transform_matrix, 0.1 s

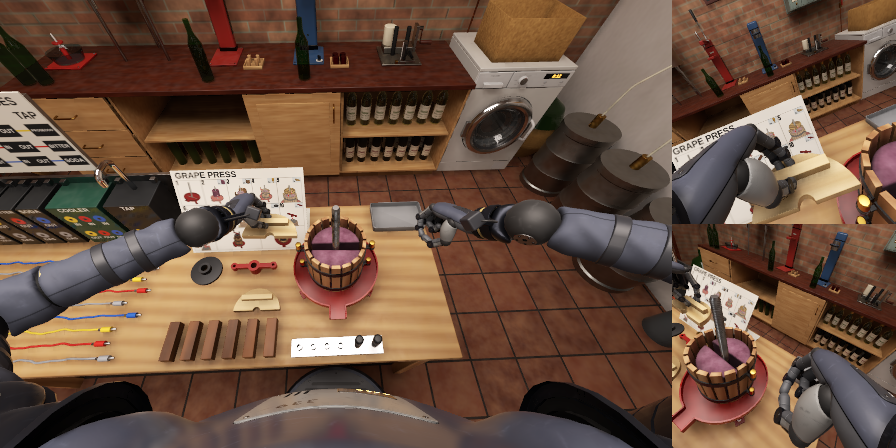R 437 -198 323, -10 38 -92, 97 26 0, 0, tips 17 39 106, 20 51 108, 6 44 68, -10 41 61, -21 40 55. L 524 192 274, 16 -31 -94, -99 -9 -14, 11, tips 15 -33 124, 24 -59 126, 6 -60 125, -10 -43 56, -22 -42 51. Base. Head 0 55. Camera 122 0 831, 57 0 -82, 0 -100 0
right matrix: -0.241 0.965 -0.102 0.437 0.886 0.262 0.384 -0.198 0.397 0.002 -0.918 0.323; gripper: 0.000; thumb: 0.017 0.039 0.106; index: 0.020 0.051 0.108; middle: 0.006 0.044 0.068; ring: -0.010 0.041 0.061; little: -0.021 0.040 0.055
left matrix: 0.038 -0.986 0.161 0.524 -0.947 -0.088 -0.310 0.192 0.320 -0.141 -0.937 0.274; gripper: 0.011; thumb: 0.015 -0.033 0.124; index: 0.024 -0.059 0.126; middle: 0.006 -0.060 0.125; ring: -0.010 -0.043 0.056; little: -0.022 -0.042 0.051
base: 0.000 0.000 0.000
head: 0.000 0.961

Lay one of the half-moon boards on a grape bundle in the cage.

right thumb: 0.018 0.041 0.105; index: 0.020 0.050 0.107; ring: -0.010 0.042 0.061
left matrix: 0.038 -0.986 0.162 0.541 -0.944 -0.089 -0.317 0.143 0.327 -0.141 -0.934 0.291; gripper: 0.000; thumb: 0.018 -0.054 0.117; index: 0.022 -0.048 0.122; middle: 0.005 -0.051 0.121; ring: -0.010 -0.043 0.055; little: -0.021 -0.042 0.051
